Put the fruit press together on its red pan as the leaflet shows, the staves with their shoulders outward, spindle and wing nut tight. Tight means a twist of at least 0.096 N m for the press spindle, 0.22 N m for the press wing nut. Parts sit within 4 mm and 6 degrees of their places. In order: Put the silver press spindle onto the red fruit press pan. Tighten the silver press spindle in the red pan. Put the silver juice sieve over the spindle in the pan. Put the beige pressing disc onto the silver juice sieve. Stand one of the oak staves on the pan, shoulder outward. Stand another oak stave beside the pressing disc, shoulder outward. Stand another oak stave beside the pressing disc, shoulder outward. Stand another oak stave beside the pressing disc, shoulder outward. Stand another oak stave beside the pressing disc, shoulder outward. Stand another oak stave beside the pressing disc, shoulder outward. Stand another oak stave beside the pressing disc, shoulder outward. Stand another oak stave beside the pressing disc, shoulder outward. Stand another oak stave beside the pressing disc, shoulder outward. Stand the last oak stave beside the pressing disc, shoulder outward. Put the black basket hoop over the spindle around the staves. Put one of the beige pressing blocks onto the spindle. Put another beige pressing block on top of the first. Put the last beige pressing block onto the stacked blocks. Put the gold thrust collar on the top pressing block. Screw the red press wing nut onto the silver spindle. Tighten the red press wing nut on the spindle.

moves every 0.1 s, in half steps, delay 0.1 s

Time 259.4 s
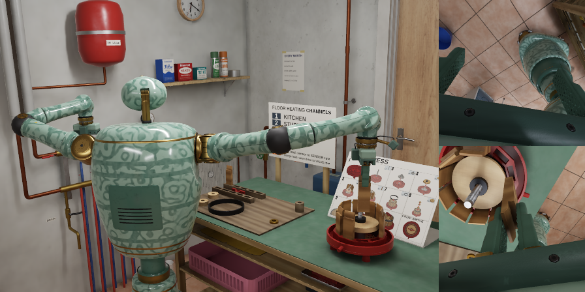C512 R620605589499600499481499402013e549563584 L347601729499600500599501490110e302558675

hold
R500532500500502500500
R500564500498502500500
R500574500
R500572500
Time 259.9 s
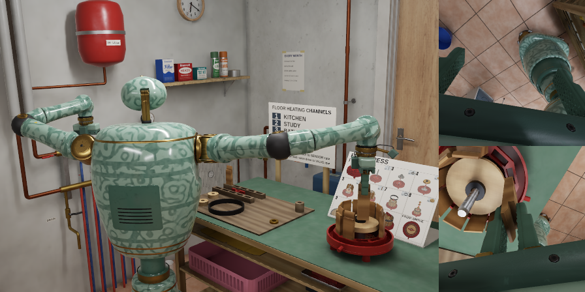C512 R620615589499600498481498402013e549567583 L347601729499600500599501490110e302558675

R500572500e499552492
R500566500
R500540502
R500510500
hold
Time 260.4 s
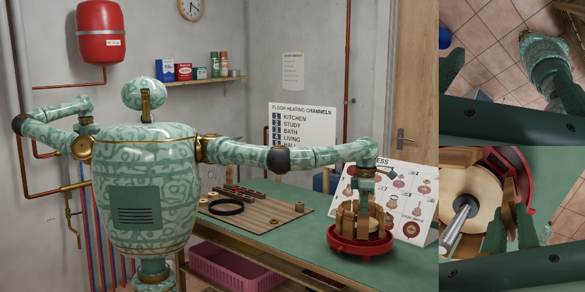C512 R620631589499600499481498402013e549579581 L347601729499600500599501490110e302558675

hold
hold
hold
R498502500
R498506498
R500508498
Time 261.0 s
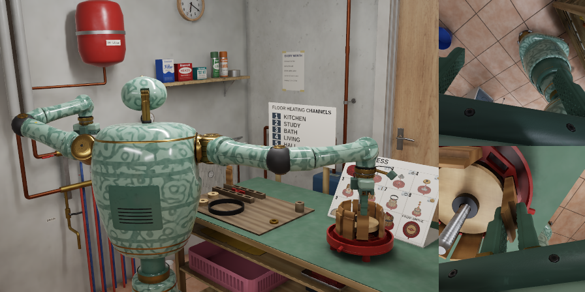C512 R619631589499600499481498402013e548579581 L347601729499600500599501490110e302558675

R500510498
R500510500500502498500
R500508500
R500508500
R500510500
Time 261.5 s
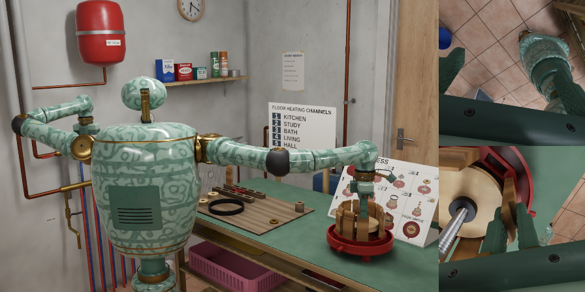C512 R619633589500600499480499402013e548580580 L347601729499600500599501490110e302558675

R500510500
R500510500
R500510500
R500508500
R500508500
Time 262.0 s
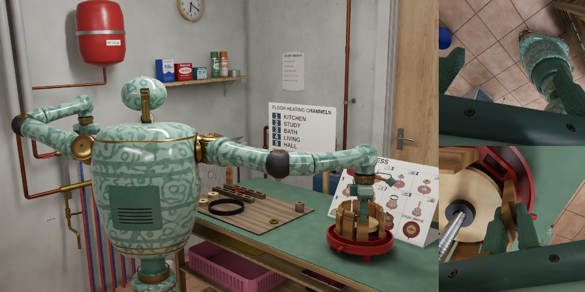C512 R619637589500600498480498402013e548582580 L347601729499600500599501490110e302558675

R500510500
R500510500
R500510500
R500506500
hold
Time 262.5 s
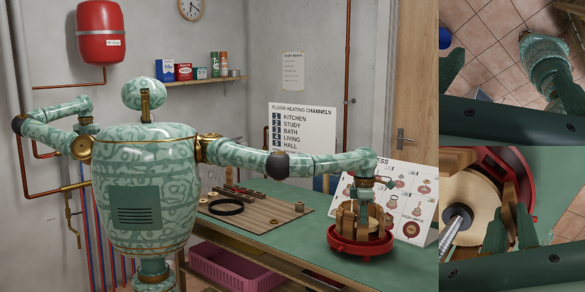C512 R619639589500600498480499402013e548583580 L347601729499600500599501490110e302558675

hold
R502500500
hold
hold
hold
R500500500500500498515
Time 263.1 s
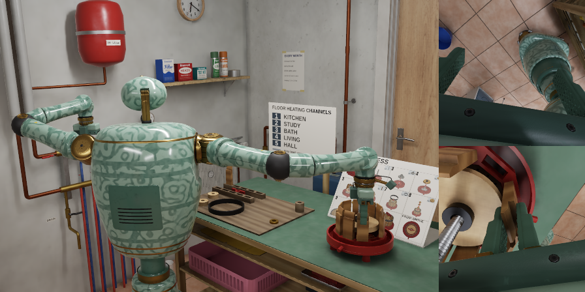C512 R619639589500600498480498402013e548583580 L347601729499600500599501490110e302558675

hold
hold
hold
hold
R500486500500500502500
R500470500
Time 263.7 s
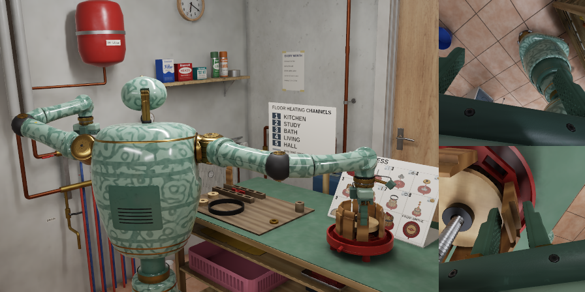C512 R619639589500600498480498402028e548584580 L347601729499600500599501490110e302558675

R498448502
R495430506500502500500
R485426531500506500500
R471438563500508500500e487476491
R459460586502512500500
